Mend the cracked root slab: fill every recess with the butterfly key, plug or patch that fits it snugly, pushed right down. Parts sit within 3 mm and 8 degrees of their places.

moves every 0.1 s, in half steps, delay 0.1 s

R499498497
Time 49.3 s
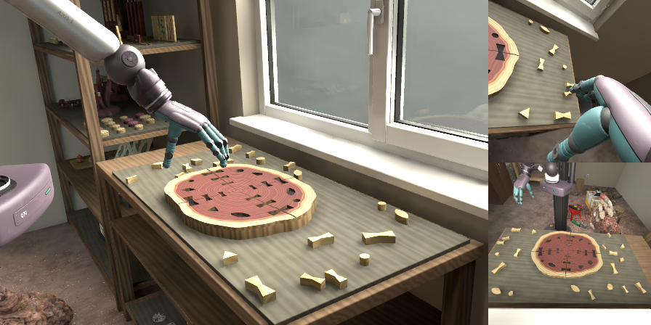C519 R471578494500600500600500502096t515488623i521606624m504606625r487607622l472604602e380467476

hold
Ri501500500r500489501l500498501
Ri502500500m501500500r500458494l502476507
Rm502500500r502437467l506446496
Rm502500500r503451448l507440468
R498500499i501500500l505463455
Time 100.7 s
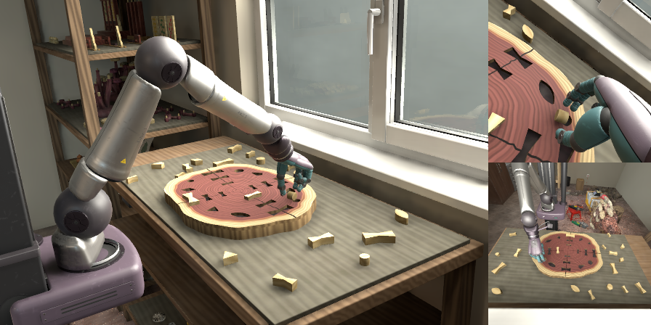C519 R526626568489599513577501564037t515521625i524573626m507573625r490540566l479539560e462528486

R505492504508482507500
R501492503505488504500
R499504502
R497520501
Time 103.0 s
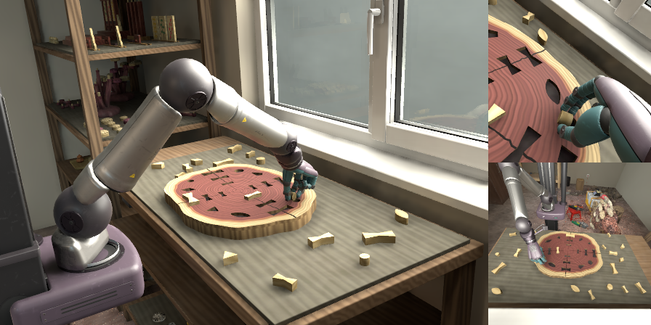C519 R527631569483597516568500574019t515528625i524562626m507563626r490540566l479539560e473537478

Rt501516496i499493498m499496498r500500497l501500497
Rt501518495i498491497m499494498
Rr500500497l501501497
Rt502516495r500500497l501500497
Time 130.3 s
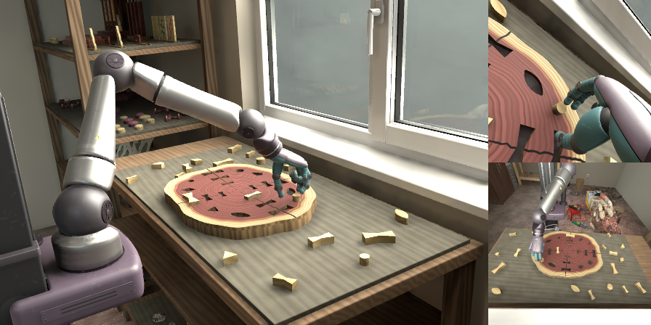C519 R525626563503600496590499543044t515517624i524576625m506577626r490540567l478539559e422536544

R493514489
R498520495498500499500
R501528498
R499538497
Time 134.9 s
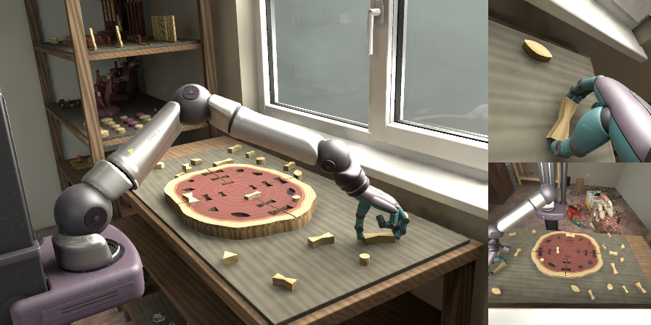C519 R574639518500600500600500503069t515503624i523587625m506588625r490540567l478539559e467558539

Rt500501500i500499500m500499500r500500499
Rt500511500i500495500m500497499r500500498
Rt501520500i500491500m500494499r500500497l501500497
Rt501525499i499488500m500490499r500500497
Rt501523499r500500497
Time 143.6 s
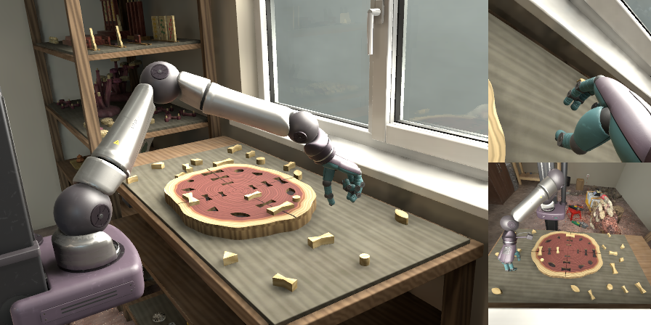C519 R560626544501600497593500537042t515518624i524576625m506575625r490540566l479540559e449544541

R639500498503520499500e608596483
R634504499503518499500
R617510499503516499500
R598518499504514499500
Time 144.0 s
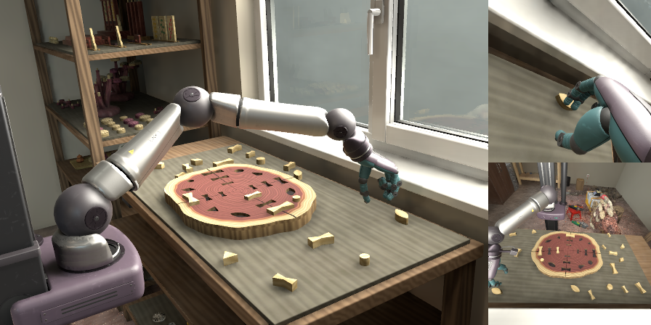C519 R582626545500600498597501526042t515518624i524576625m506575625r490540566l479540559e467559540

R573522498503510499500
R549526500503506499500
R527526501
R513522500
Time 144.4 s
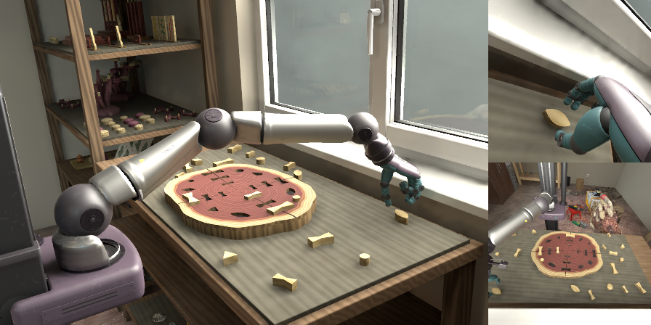C519 R594630545499600500598501521042t515518624i524576625m506575625r490540566l479540559e479572534

R504514499501502498500
hold
hold
hold
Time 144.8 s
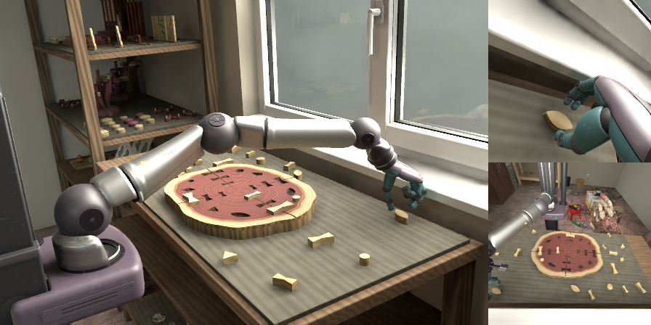C519 R596633545500600500598500520042t515518624i524576625m506575625r490540566l479540559e481575533

hold
R499508497t500504500i500496500m500496500
R499520497
R498530499t500504500i500496500m500496500
R498532499t500503500i500496500m500496500
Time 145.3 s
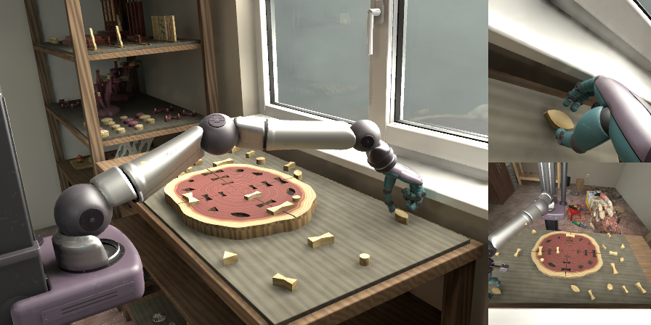C519 R596635545500600500598500520034t515522624i524572625m506571625r490540566l479540559e481576533

R498526499t500503500i500496500m500496500
R499518497t500503500i500496500m500496500
Rt500503500i500496500m500496500
Rt500503500i500496500m500496500
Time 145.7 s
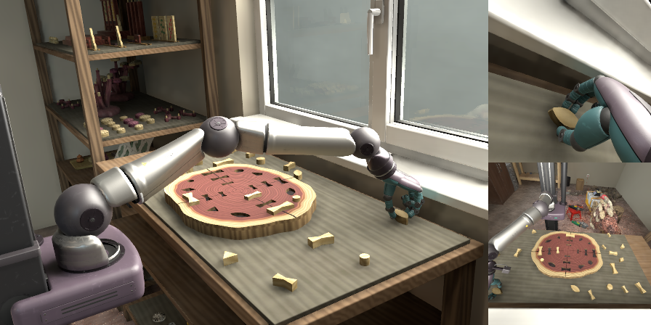C519 R596639545500600500598500520027t515525624i524567625m506567625r490540566l479540559e481577534

Rt500503500i500496500m500496500
Rt500498500i500496500m500501500
Rt500506499i499498499m500498499r500500499
R498500499t501515496i499495498m500494497r500500497l500500498
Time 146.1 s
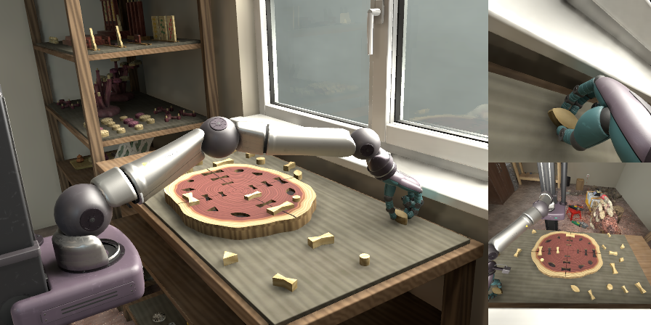C519 R596639545500600500598500520024t515525624i524564625m506565625r490540566l479540559e481577534

Rt502522493i499492497m499491496
Rt502520494r500500497l500500497
Ri499490498m500490497r500500497
Ri498490497r500500497l501501498
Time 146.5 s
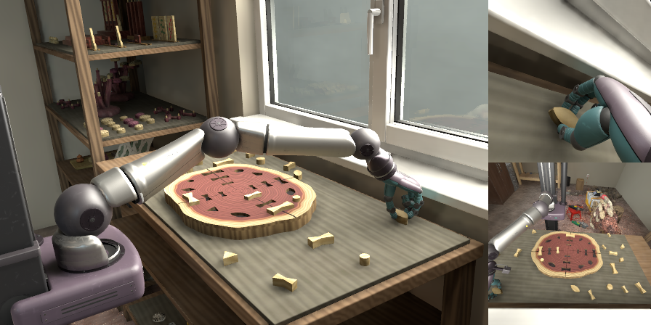C519 R596639545500600500598500520021t515528624i524564625m506564624r490540562l479540556e481577534

R499486497r500500497l501501498
R498462499
R494438498500498500500m499491496r500501497l500500498
R484420498500496500500
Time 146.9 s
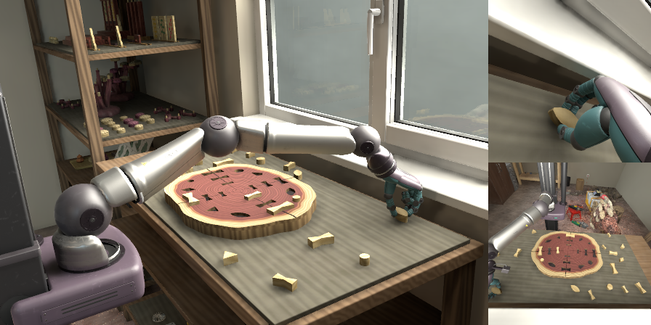C519 R596636545500600500598500520021t515528624i523564625m507563625r490540560l479541554e481577534

R466424499500492500500i499491497r500501498l500500498
R444438501500486500500
R418460503500478500500r500501498l500501498
R392478504500472500500e421402525
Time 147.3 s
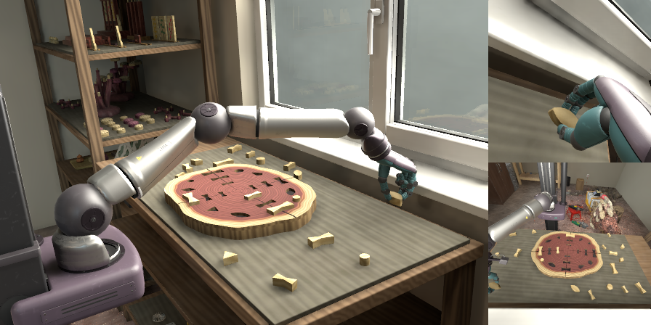C519 R590625545500600500597500525021t515528624i523564625m506563625r490541557l479541552e477568535

R373492506500466500500e412394515
R362498506499464502500r499501499e410394502
R360502506499464502500
R360502506499464502500
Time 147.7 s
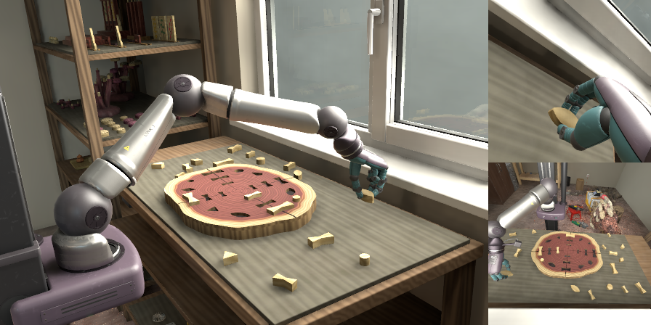C519 R570623546501600500591499542021t515528624i523564625m506563625r490542556l478542551e463552538

R360500506499464502500
R360500506499462502500
R361498504499462502500
R361500504500462500500
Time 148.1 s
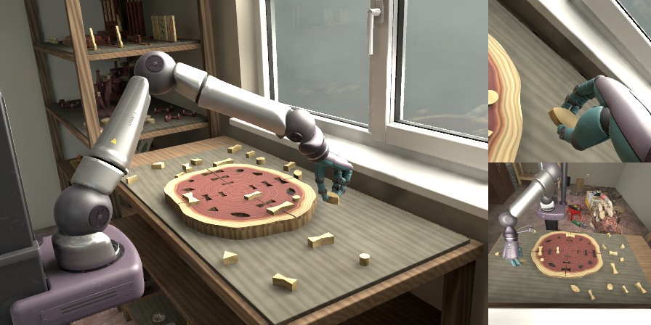C519 R547623547500600500580500560021t515528624i523564625m506563625r490543556l478542551e449537534

R361498504500464500500
R361500504500464500500
R360498506501464503500
R363500504501464503500
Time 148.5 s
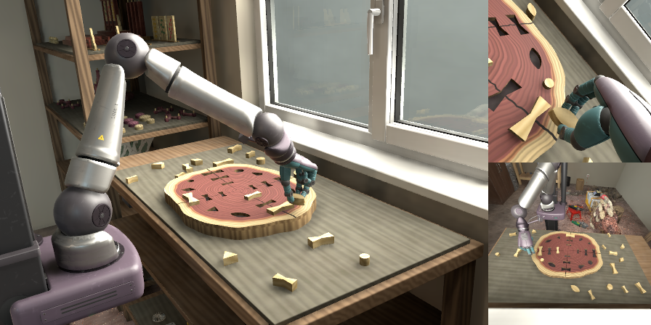C519 R525623547501600500566499575021t515528624i523564625m506563625r490543556l478542551e436526525

R365500503499464502500
R372504503499466502500
R386508504499470502500
R404514502499474502500
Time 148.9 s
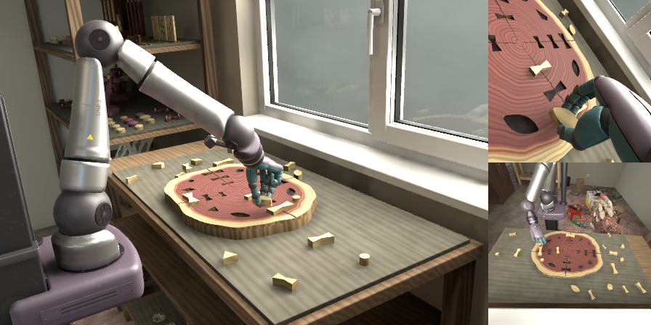C519 R503624548500600500550500586021t515528624i523564625m506563625r490543556l478542551e425518514

R428518500500480500500
R451520500500486500500
R471520498
R487518500
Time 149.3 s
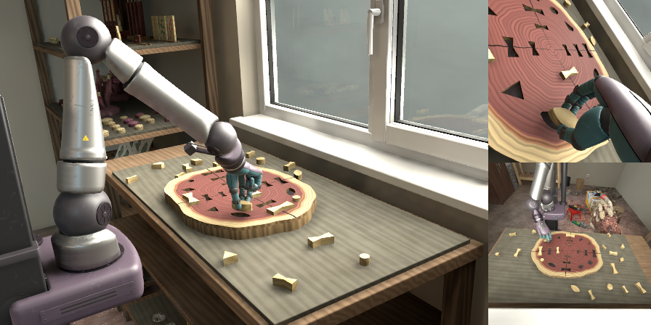C519 R491627549500600500540500592021t515528624i523564625m506563625r490543555l478542551e421515508

R494512498
hold
hold
hold
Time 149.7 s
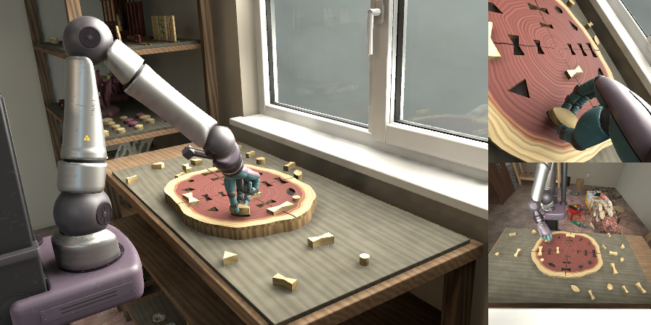C519 R490629549500600500540500592021t515528624i523564625m506563625r490543555l478542551e421516508

R500504500502498501500
R502508501
R502512501
R501514498
R499518497
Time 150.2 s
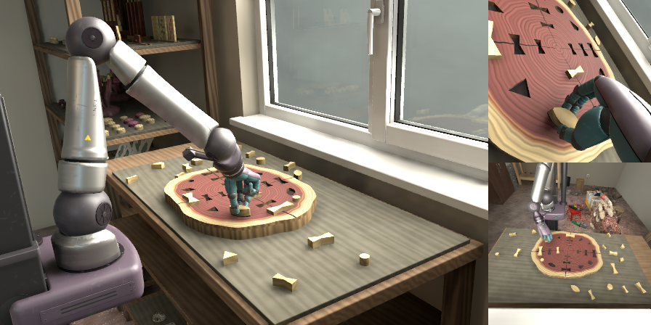C519 R491630549500600500539500592021t515528624i523564625m506563625r490543556l478542551e422516510

R499520497
R499520497
hold
hold
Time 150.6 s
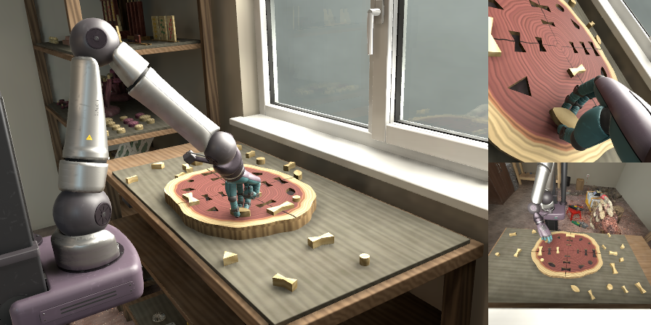C519 R491632549500600501539499592020t515527624i523563625m506563624r490543556l478542551e424517512

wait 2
R499506497t501510498i499495499m500496499
R499500497t500499500i500499500m500499500
R499498497t500498500i500502500m500502500
R499496497t500496500i500504500m500504500
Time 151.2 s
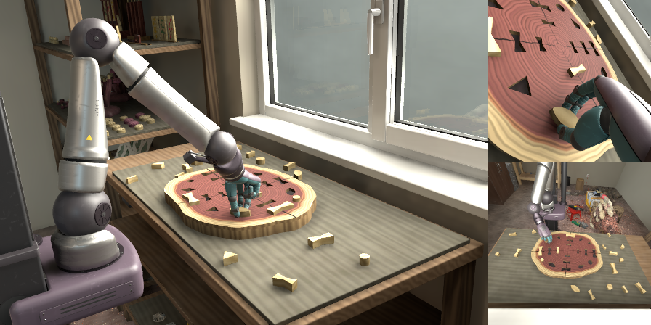C519 R491632549500600501539499592022t516527624i523564625m506564624r490543556l478542551e424517511

R499482497t500494500i500507500m500508500r500499502l500499501
R498468495i500507500r500498506l500498505
R493464483t500498500i500504500r500499504l500499504
R488470468r500499503l501498504
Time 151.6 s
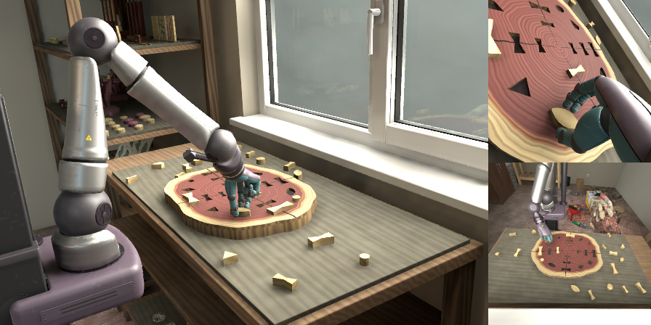C519 R491630549500600500539500592035t515521624i524571625m506571625r490541558l478540552e422516510

R486486461t500500501m500501501r500499505l501499504
R487498464l501499504
R492506474r500501503
R496510486r500500502
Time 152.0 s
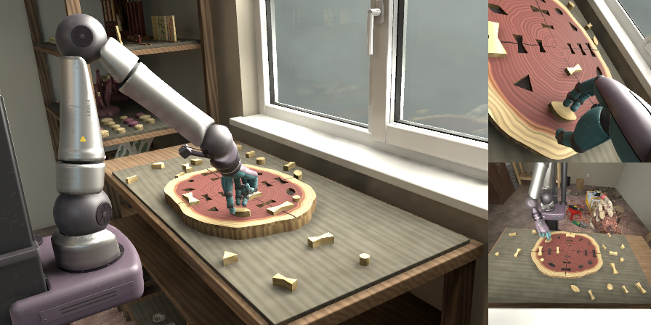C519 R489627544500600501539499592037t515520625i524572625m506573625r490540564l479539558e420514503

R498516493r500500501
R499522497
R498530499
R498540499
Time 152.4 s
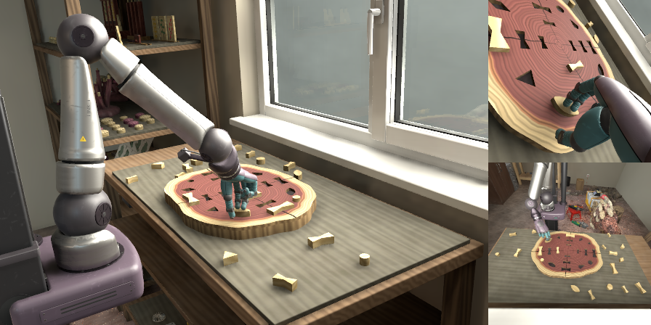C519 R489628542500600501539499592036t515521625i524572625m506572625r490540566l479539559e420514504

R498536499497500501500i500502501
R498532495m500503502
Ri501504502m500504502
Rm500505503
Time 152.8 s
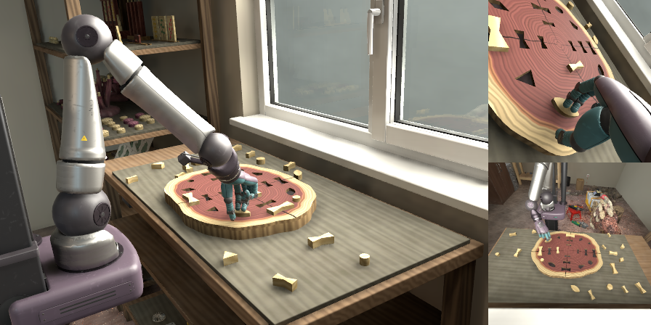C519 R489630543501600503539496592034t515520625i523570624m506570624r490540566l479539559e422515506

Ri501505503m500506503
Ri501506503
R498520495t500505499i500504501m500502501
R497500497t500512498i500499500m500498500r500500499l500501499
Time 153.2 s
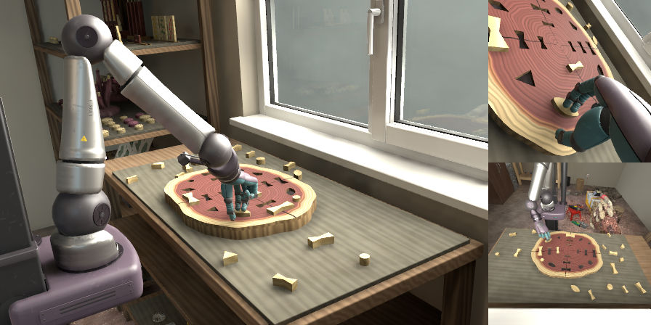C519 R489630543501600504539496592034t515520625i524570625m506570624r490540566l479539559e422515506

R502486494t501517496i499495500m500494499r500500497l501500497
R510478489493502502500t501518495i499493499m500491498l501500497
R528476480496508501500t499491502i500501501m500502501r500500502l500500502
R547480468498512499500i501504501r500500502
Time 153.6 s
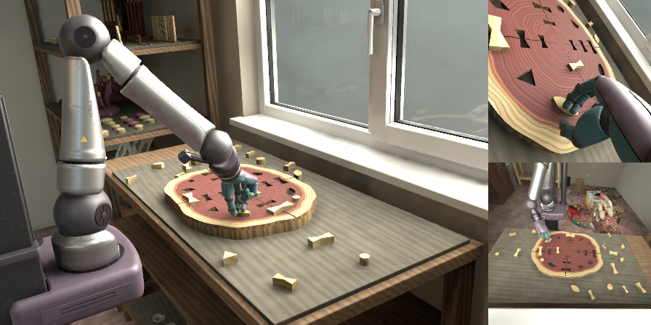C519 R489628542500600501539499592013t516537621i523566624m506565623r490540563l479539557e421515504

R572488453500518500500t499486503r500500502l500500502
R596494439500522500500
R611498427500526500500
R617500421500528500500
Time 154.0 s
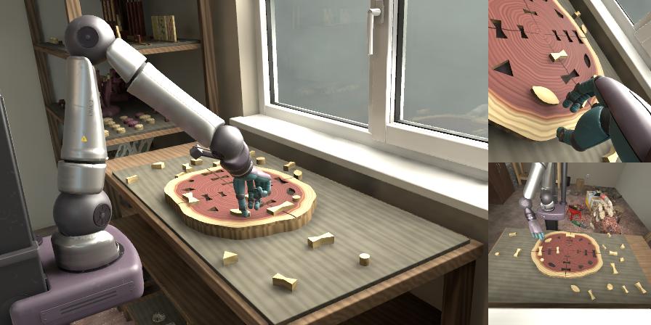C519 R499626536500600500547500588032t515523624i524570625m506570625r490540566l479539559e424516507

R618500419500528500500
R619500417500530500500
R619500417500530500500
R617500414500530500500
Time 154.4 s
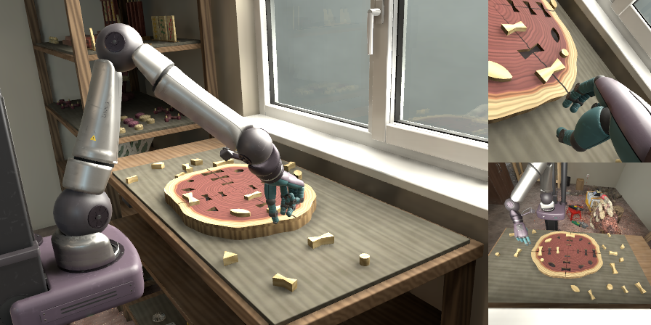C519 R519626524500600500560500580032t515523624i524570625m506570625r490540566l479539559e437521515

R616500414501530498500
R614498411501532498500
R611502414499530497500
R606504417498530499500
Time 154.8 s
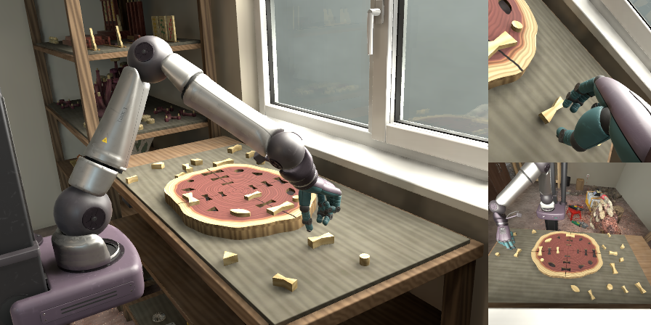C519 R538626510499600501573500568032t515523624i524570625m506570625r490540566l479539559e452529518

R593510425500526500500
R576518436500522500500
R555524452501518498500
R537528468
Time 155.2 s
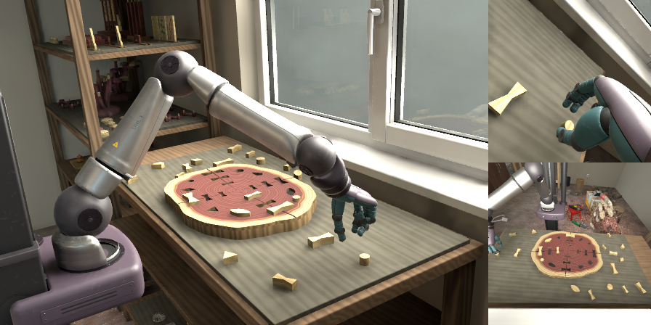C519 R555627498499600500583501556032t515523624i524570625m506570625r490540566l479539559e465537517

R521526482501508498500
R510522491
R504516495
hold
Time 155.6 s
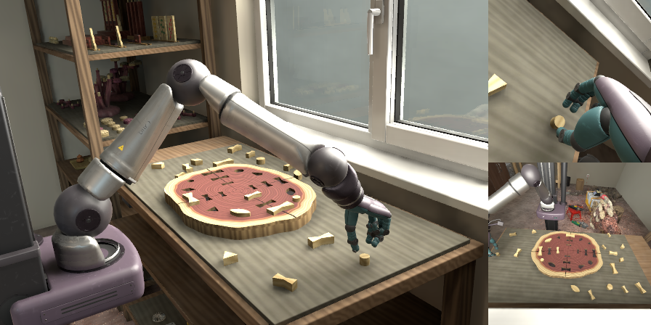C519 R560632494500600501586500551032t515523624i524570625m506570625r490540566l479539559e470541515

hold
hold
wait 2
R497498501
hold
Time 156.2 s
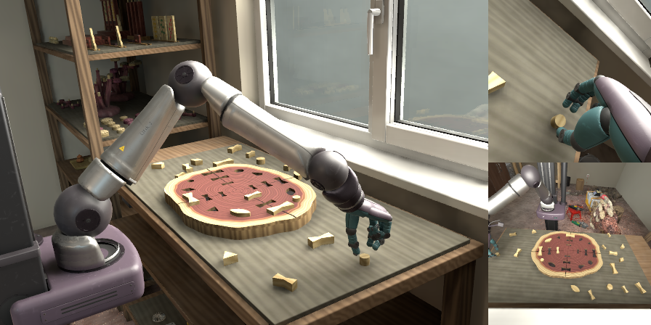C519 R560633493500600501586500551032t515523624i524570625m506570625r490540566l479539559e470542515

hold
hold
R498510499
R500520500
R500530500
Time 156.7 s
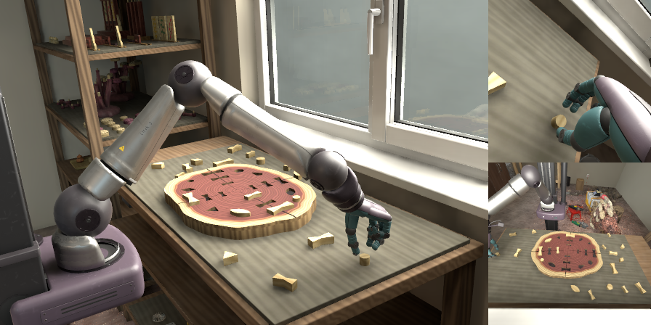C519 R560634494500600501586500551032t515523624i524570625m506570625r490540566l479539559e470542515

R500532500
R498526499498500499500
R498518499
hold
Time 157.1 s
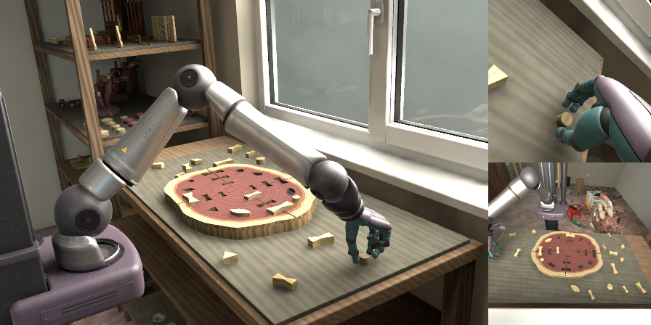C519 R560639494500600500586500551032t515523624i524570625m506570625r490540566l479539559e472544516

hold
hold
hold
Rt501512500i497492500m498492500
hold
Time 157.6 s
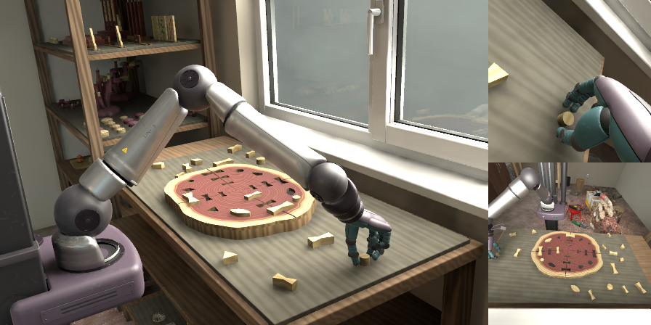C519 R560639494500600500586500551031t515523624i524570625m506570625r490540566l479539559e472544516

hold
Rt501505500i500497500
Rt501507499i500495499m499497500
Rt501510498i500493499m499495500
Rt501512496i499492498m500494499
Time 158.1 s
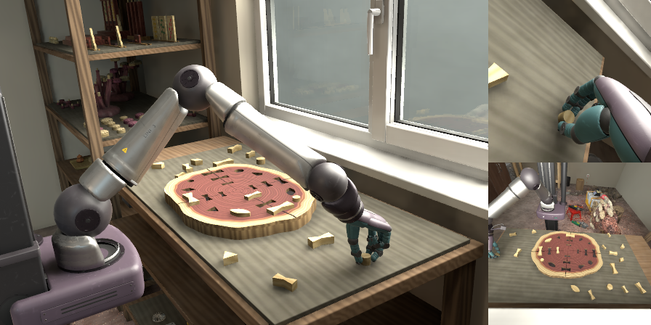C519 R560639494500600500586500551015t516533625i521563626m503563626r490540566l479539559e472544516

Rt501514495i499491497m501494498
Rt501516494i499490497m501495497
Rt501518494i499490496m502495496
hold
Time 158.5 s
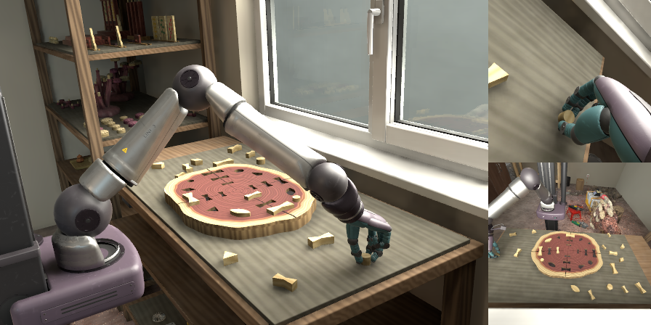C519 R560639494500600500586500551014t516533625i521563626m504562625r490540566l479539559e472544516

hold
hold
R498474499
R497450501
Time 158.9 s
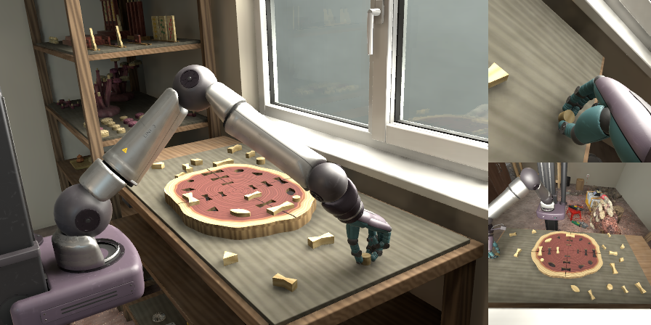C519 R560639494500600500586500551014t516534625i521563625m505563625r490540566l479539559e472544516

R491426507500496500500
R484420516500494500500
R469432534502486501500
R454450552500480500500
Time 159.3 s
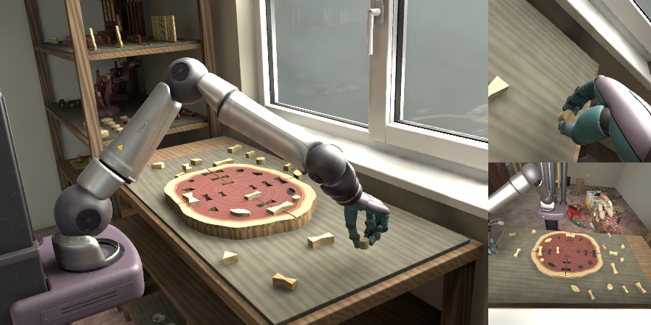C519 R559628495500600500585500553014t516534625i521563625m505563625r490540566l479539559e468540516

R434472572500470500500
R419486590500464500500
R410494599501460503500
R408498605501458503500
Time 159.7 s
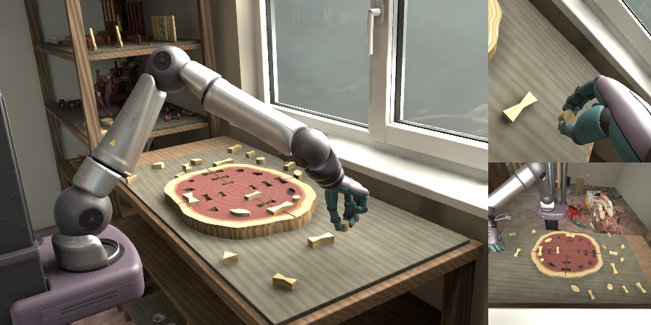C519 R548624507500600500575500566014t516534625i521563625m505563625r490540566l479539559e459533518

R405498606501458503500
R405500606500458500500
R405498606500458500500
R405498606499458502500
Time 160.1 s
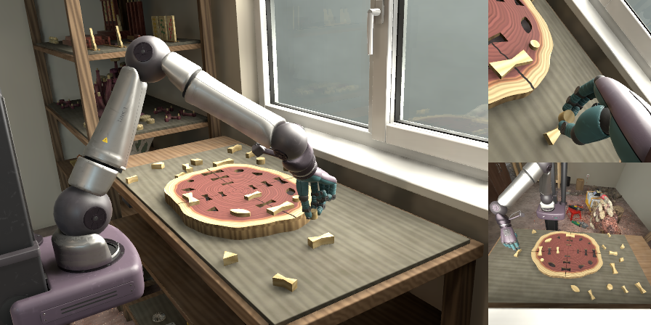C519 R533624524500600500558500582014t516534625i521563625m505563625r490540566l479539559e448528519

R405498606501458503500
R406498604501458503500
R406500604502458501500
R406498604500458500500
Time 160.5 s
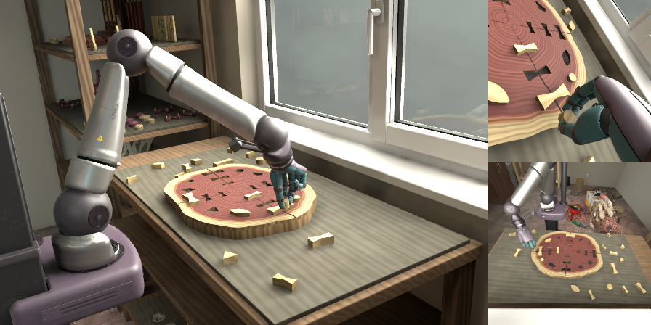C519 R515624544499600500534501594014t516534625i521563625m505563625r490540566l479539559e437523519

R405500606500458500500
R407498607499458502500
R405500606501458503500
R406498604501458503500
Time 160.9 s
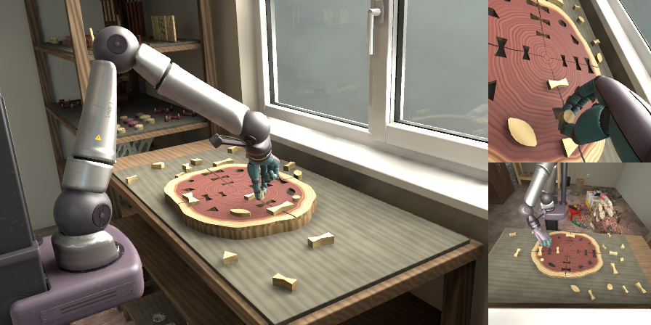C519 R502624559499600499514501599014t516534625i521563625m505563625r490540566l479539559e432522520

R406498604502458501500
R406498604500458500500
R407498607500458500500
R405498606499458502500
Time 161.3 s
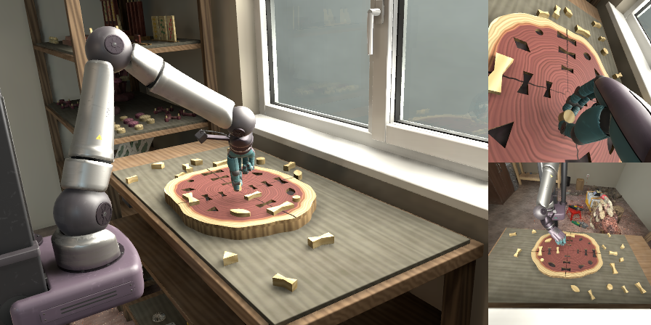C519 R484624579499600499487501599014t516534625i521563625m505563625r490540566l479539559e426522523

R406498604501458503500
R406498604501458503500
R406498604502458501500
R406498604500458500500
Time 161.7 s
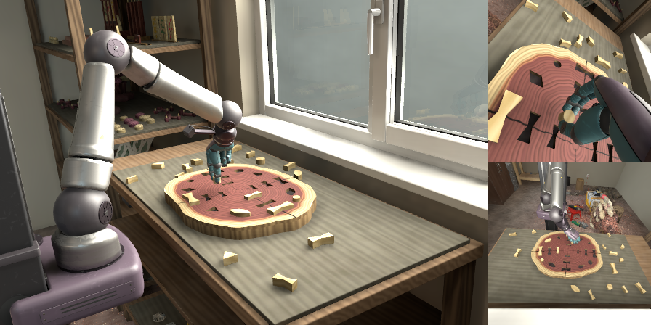C519 R471624594498600498466501594014t516534625i521563625m505563625r490540566l479539559e424524527

R410500599500460500500
R416504593500462500500
R428510578502468501500
R441516564502474501500
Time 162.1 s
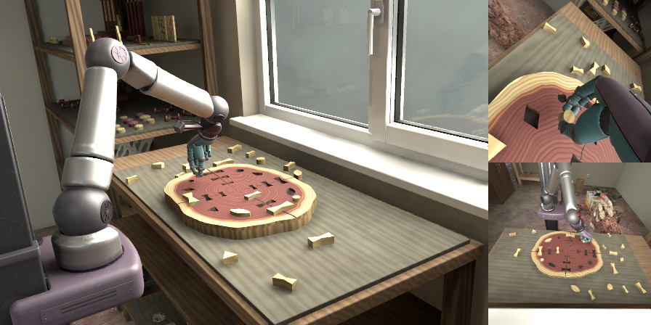C519 R456624611499600497446502584014t516534625i521563625m505563625r490540566l479539559e422528534

R459520543502482501500
R474520527500488500500
R487518512
R494512504
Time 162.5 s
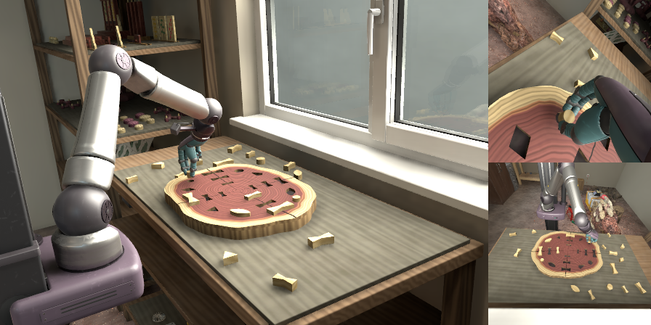C519 R450627618499600497437501578014t516534625i521563625m505563625r490540566l479539559e421532540

R498508499502500501500
hold
hold
hold
